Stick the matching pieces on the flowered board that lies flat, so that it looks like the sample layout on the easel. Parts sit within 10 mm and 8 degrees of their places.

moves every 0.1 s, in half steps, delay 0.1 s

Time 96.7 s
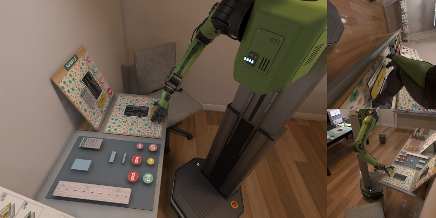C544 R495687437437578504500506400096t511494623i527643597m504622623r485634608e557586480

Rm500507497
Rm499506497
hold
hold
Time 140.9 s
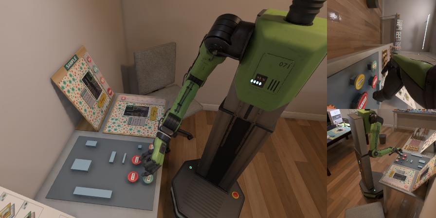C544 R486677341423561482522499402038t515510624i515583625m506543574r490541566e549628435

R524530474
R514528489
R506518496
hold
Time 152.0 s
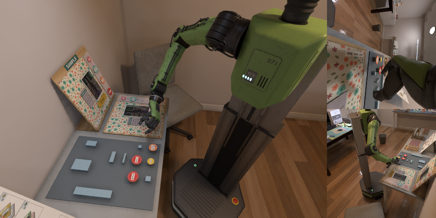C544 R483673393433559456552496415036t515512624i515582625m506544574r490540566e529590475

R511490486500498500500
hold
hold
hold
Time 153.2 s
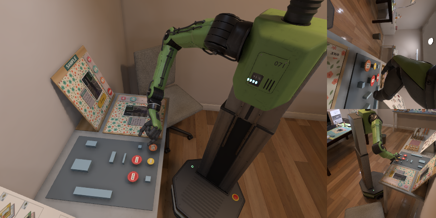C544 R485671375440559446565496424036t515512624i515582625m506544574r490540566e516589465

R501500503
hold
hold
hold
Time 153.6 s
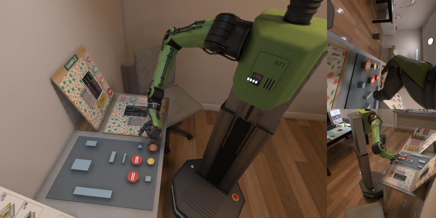C544 R485671375440559446564496424036t515512624i515582625m506544574r490540566e517589465

R517508494500510500500
R536516490499522502500
R543522488501530503500
R541524488501532503500
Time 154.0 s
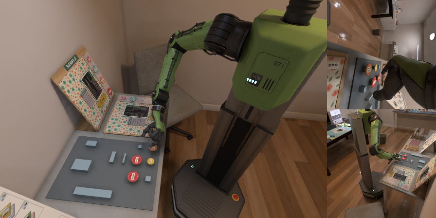C544 R489673374434559453556497417036t515512624i515582625m506544574r490540566e524594466

R532534488501530503500
R523542489501528503500
R515540493502522501500
R508532496500514500500
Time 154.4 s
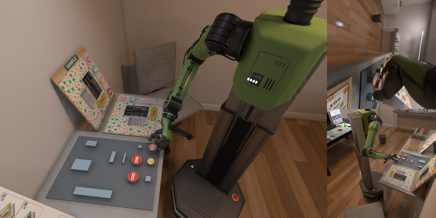C544 R495682373424558470536499407036t515512624i515582625m506544574r490540566e550609461

R503518499
R499506502500502500500
R499500502
hold
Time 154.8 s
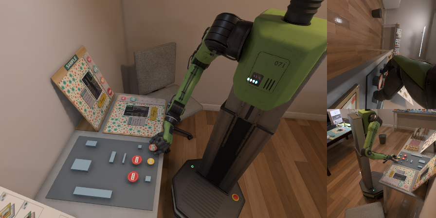C544 R495684373423558472533499406036t515512624i515582625m506544574r490540566e553611459

Rt500504500i500496500
Rt500511500i500489500
Rt500505500i500496500r500500499
Rt500501500i500498500r499500500
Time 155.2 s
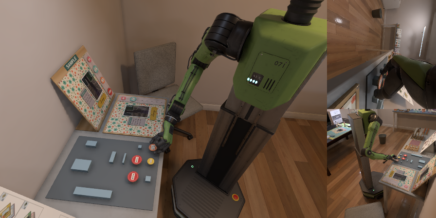C544 R495684373423558472533499406026t515519624i515575626m506544574r490540566e553611459

Rt500502500i500496500
hold
Rt500504500
Rt500502500i501496499r501500500
R499498502500498500500t500504499i501493498m500500497r501500497
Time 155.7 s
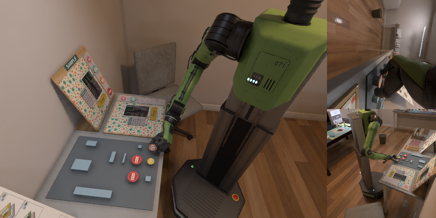C544 R495684373423558472533499406024t515520624i515574626m506544574r489540566e553611459

R497486507500492500500
R494474517498484499500t500506499i500493499m500500497r500500497
R488476532496474500500i500495500m500500497r500500497
R481484546495468502500m500500497r500500497
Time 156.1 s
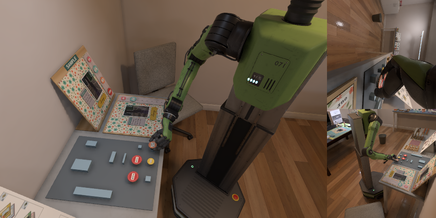C544 R494680376427557463543497410024t515519624i515572625m506544570r490540562e543604464

R476492559494466500500m500500497
R470492568494466500500r500501498
R466488573494466500500
R461482575492466499500
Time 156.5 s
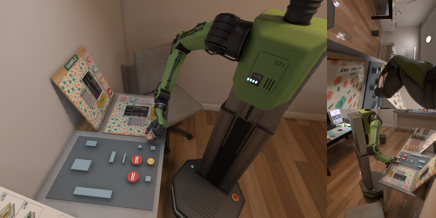C544 R490678387437555445562494422024t515520624i515573626m506544567r490541560e529594468

R460474573493470497500
R462470567494472498500
R469470555497478497500
R476474540497484497500
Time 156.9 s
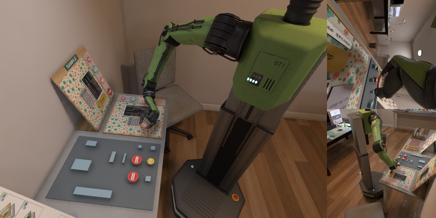C544 R482672403454554429579488440024t515520624i515573626m506544567r490541559e512583466

R485484522498490499500
hold
hold
hold
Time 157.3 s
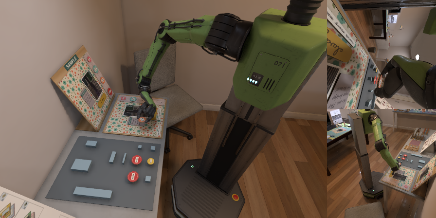C544 R480670405457554427582488443024t515520624i515573626m506544567r490541559e510581465

hold
B500500499
B500500489
B500500472
R501500503 B500500454
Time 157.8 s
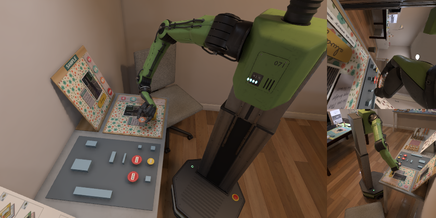C544 R480670406457554428581488442024t515520624i515573626m506544567r490541559e510581466

B500500445
R503500503 B500500446
B500500457
B500500475
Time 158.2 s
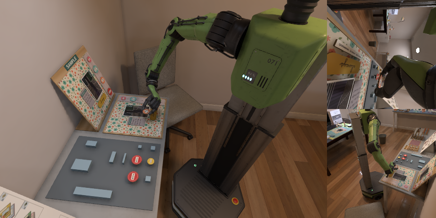C544 R486670425446554435571488430024t515520624i515573626m506544567r490541559e526581479

hold
R497500495
hold
hold
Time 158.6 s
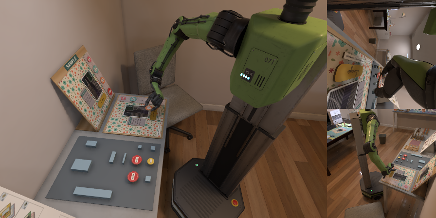C544 R487670428444554437569488428024t515520624i515573626m506544567r490541559e528581480

hold
R493504517502504500500
R486508534504508501500t501506500m500500499
R480514551504512501500
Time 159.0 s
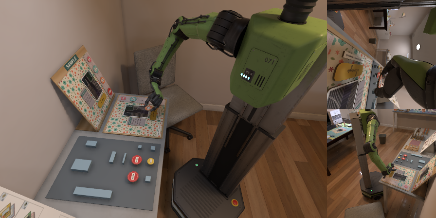C544 R486670429443554438568488428024t515520624i515573626m506544567r490541559e528581480

R477516565504514501500
R477520577506518501500
R478522584508522503500
R484528585508526503500
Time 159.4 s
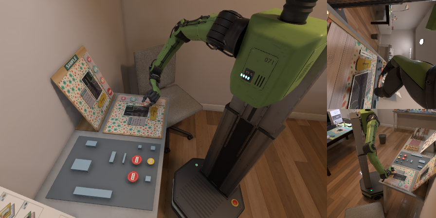C544 R481674442437556446561491421024t515520625i515573626m506544566r490541559e530585480

R489530579508528501500
R495536566506528501500
R500540549506528501500
R502538527504522501500
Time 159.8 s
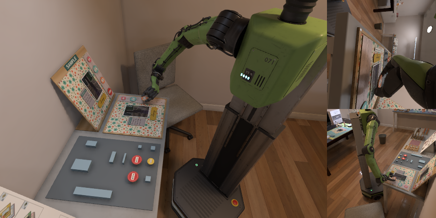C544 R478681460427557463542496409024t516520625i515573626m506544566r490541559e536594477

R502532511504516501500
R501518504502510500500
R500508502
hold
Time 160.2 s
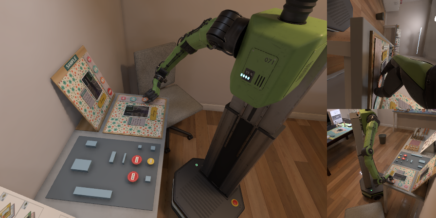C544 R479686463423557472533498406024t516520625i515573626m506544566r490541559e538598475

hold
Rt501504499i500495499
Rt500501500i500498500
Rt500499500i500501500
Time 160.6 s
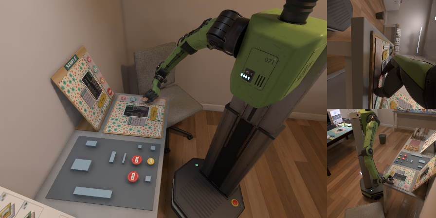C544 R478686463423557472532498405024t515520625i515573626m506544566r490541559e539598475

R500498498t500498500i500502500
R503488496496494499500t500497500i500504500
R503476492492490497500t500496500i500504500
R507474483487492494500t500493500i500508500m500500504r500499503
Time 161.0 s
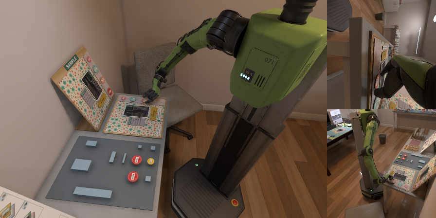C544 R479685463424557470535496406028t515517625i515576626m506544566r490541559e538597476

R510480473481496493500t500495500i500506500m500500506r500499505
R511496469479504493500m500500506r500499505
R506510473481510493500m500500504r500500504
R503518480488512496500
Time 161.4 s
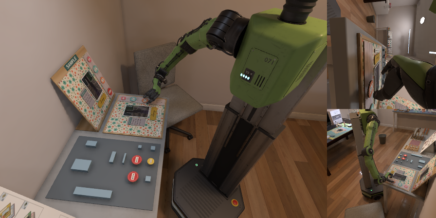C544 R481682457427557462535482408037t515511625i515583626m506544572r490540564e538598475

R502518490494510499500
R501512496498506500500m500500501
R498506498t505500500
Rt508499501
